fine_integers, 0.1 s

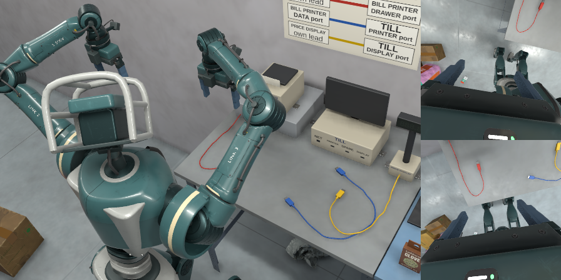R 443 15 349, 0 0 -100, 0 -100 0, 110. L 281 308 443, 0 0 -100, 0 -100 0, 110. Base. Camera -302 -725 1197, 48 54 -70, 62 -77 -16
44334,1458,34879,31407,-5,-1,11000,28110,30815,44315,31407,-1,1,11000,0,0,0

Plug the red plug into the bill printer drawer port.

44326,1393,34883,31414,-11,4,11000,28097,30748,44337,31414,-6,3,11000,29,1705,51
